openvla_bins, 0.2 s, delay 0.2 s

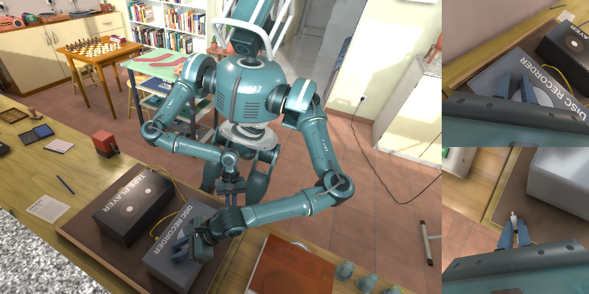R 40 237 850, 3 95 30, -99 8 -14, 11. L -131 305 639, -77 54 34, -13 -65 74, 22. Base. Camera 767, 5 -75 -66

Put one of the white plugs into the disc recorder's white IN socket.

113 104 108 125 118 118 0 128 128 128 128 128 128 52 128 128 128
